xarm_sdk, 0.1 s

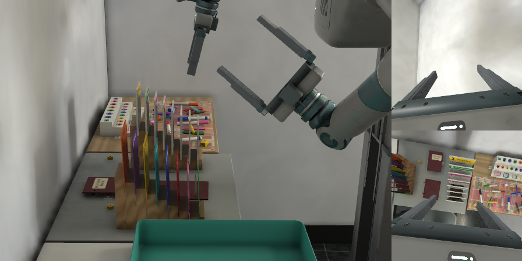R 473 -187 334, 23 0 -97, 0 -100 0, 128. L 368 370 509, 75 -29 59, 56 -19 -81, 128. Base. Camera 480 1567 760, -1 -94 -34, -100 1 1
right.set_servo_cartesian([472.5, -186.5, 334.1, 179.9, -13.3, -0.2])
right.set_gripper_position(850)
left.set_servo_cartesian([368.5, 370.1, 509.3, -53.9, 1.2, -110.1])
left.set_gripper_position(850)
base.move(0.0, 0.0, 0.0)

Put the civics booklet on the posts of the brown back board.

right.set_servo_cartesian([473.0, -186.7, 333.8, 179.9, -13.2, -0.2])
left.set_servo_cartesian([440.0, 366.6, 480.1, -59.2, -16.4, -107.8])
base.move(0.1, 0.0, 0.0)
